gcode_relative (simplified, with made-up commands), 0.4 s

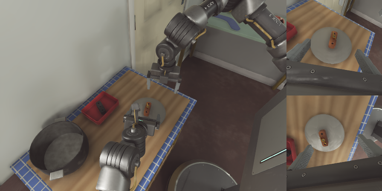R 507 -94 180, 0 0 -100, -93 -36 0, 110. L 515 43 135, 29 -78 -55, -94 -35 0, 110. Base. Camera 339 349 706, 32 -54 -78, -85 -53 2

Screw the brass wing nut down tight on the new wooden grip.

T1 G91 G1 X-0.1 Y-0.5 Z0.4
T2 G91 G1 X-1.2 Y2.3 Z3.2 A0.4 B0.1 C0.0 S109.8
